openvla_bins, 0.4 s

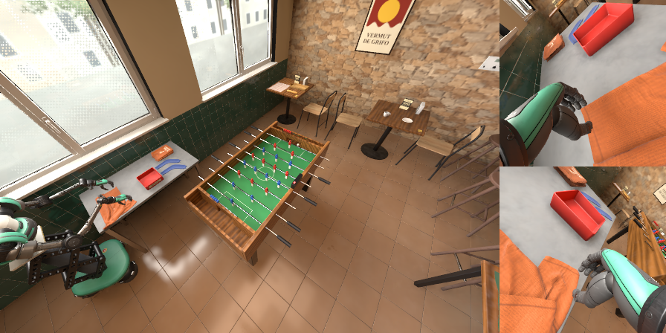R -1194 343 1617, 7 66 75, 50 -67 55, 38, tips 14 20 124, 22 73 126, 4 73 126, -13 74 121, -27 75 109. L -1477 226 1756, 7 67 74, -64 60 -48, 34, tips 15 -23 124, 21 -71 125, 4 -72 125, -13 -72 121, -28 -74 110. Base. Camera 1436, -6 -67 -74

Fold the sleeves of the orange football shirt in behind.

129 128 130 127 127 127 101 128 128 128 128 128 128 128 128 128 128 128 128 128 128 128 125 130 128 128 128 128 90 128 128 128 128 128 128 128 128 128 128 128 128 128 128 128 128 128 128
